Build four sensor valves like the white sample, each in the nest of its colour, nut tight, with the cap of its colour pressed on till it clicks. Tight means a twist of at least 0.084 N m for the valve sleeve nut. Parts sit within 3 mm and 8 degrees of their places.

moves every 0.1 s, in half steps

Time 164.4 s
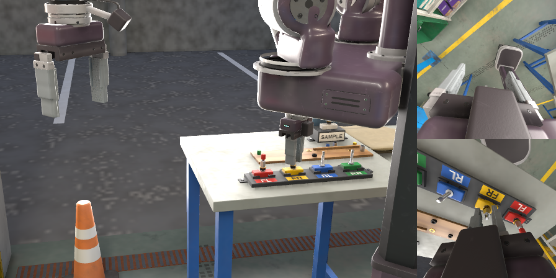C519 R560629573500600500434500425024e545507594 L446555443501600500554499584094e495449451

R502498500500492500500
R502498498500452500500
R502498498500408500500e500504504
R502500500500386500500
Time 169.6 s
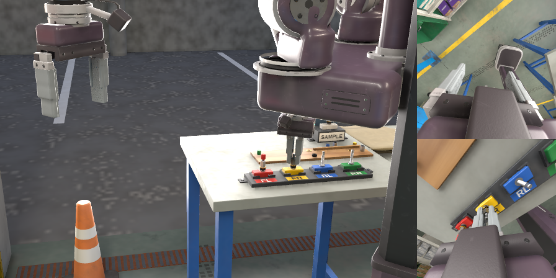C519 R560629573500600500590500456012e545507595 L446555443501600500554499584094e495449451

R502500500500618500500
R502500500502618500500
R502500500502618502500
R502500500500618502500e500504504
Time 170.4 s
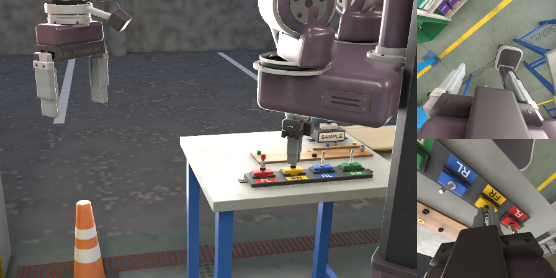C519 R560629573500600500444500417012e545508595 L446555443501600500554499584094e495449451

R502500500500528500500
hold
hold
R502500498500498500512
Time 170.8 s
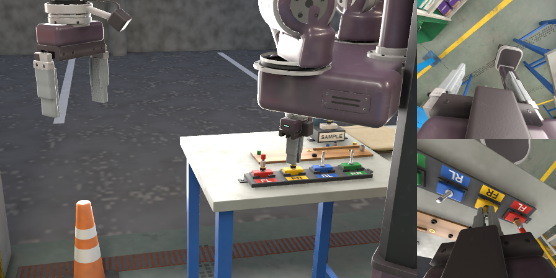C519 R560629573500600500434500425012e545507595 L446555443501600500554499584094e495449451

hold
hold
hold
R502498500502492500500
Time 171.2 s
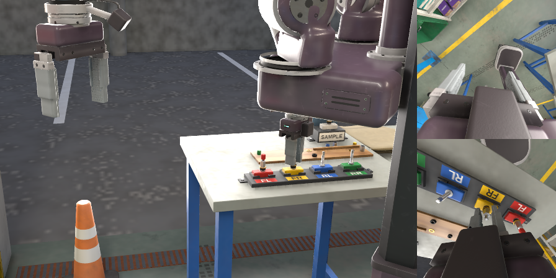C519 R560630573500600500435500424024e545508595 L446555443501600500554499584094e495449451

R502498500502452500500
R502498500500408500500
R502500500500386498500
R502500500500384498500
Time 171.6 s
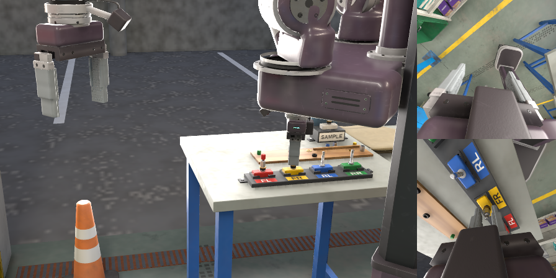C519 R560630573500600501495501400024e545508594 L446555443501600500554499584094e495449451

R502498498500382500500
R502498500500382500500
R504500500500382498500
R504500498500382498500
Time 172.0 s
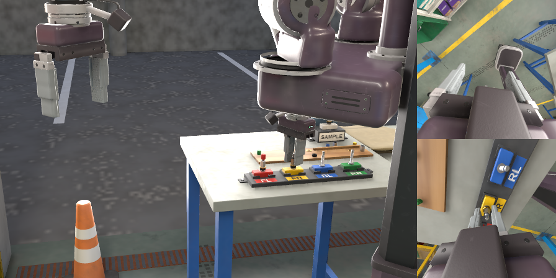C519 R560630573500600500573500432024e545508594 L446555443501600500554499584094e495449451

R502498498500380498500
R502498500500382500500
R502498500500382500500e498502506 Le500502500
R502500500500382498500
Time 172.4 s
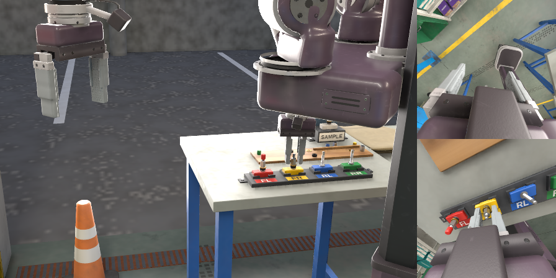C519 R560629573500600500599500513024e545508595 L446555443501600500554499584094e495449451

R502500500500382498500
R502498500500382498500
R502498500500382500500
R502500498500382500500
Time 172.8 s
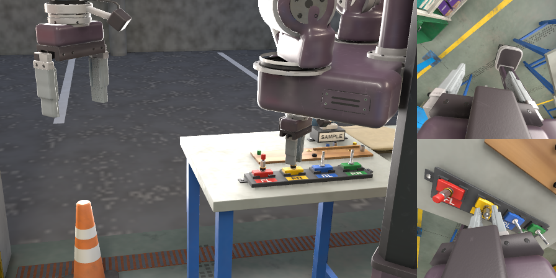C519 R560629573500600500554500584024e545508595 L446555443501600500554499584094e495449451

R502500500502382498500
R502498500502382498500
R502498500500384498500
R502498498500382500500
